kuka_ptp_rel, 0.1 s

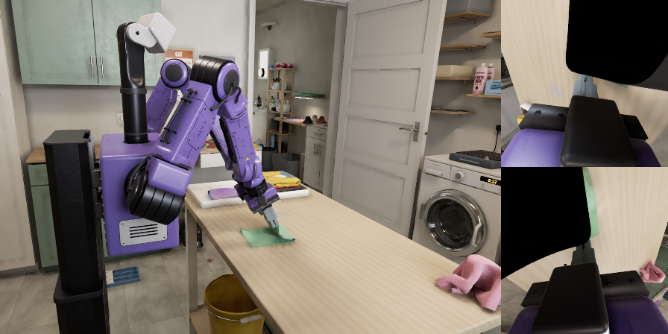R joints 154 -8 37 120 -59 -31 17, 455 -30 916, 45 -1 -89, 89 -7 45, 3. L joints 158 -3 25 128 -68 -11 -2, 462 78 915, 44 -14 -89, -89 7 -45, 3. Torso joints 697. Base. Camera -8 -959 1357, 37 90 -24, 93 -37 2

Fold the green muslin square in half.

R: GRIP(0.5)
L: PTP_REL {A1 -0.50, A2 1.04, A3 0.37, A4 -0.01, A5 -1.92, A6 -1.12, A7 1.84}
L: GRIP(4.4)
